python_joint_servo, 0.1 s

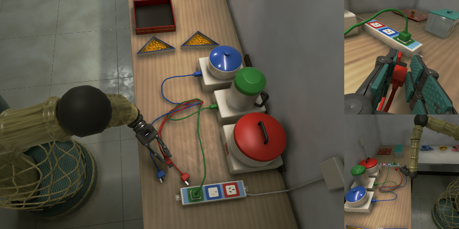R joints 111 12 21 109 -115 -90 -8, 729 -325 85, 38 -86 -33, -92 -37 -11, 23. Torso joints 696. Camera 661 -609 1092, 14 41 -90, 95 -32 1
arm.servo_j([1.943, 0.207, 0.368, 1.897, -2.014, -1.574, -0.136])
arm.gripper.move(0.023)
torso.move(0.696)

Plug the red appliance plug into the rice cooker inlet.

arm.servo_j([1.963, 0.212, 0.373, 1.909, -2.008, -1.581, -0.145])
arm.gripper.move(0.000)
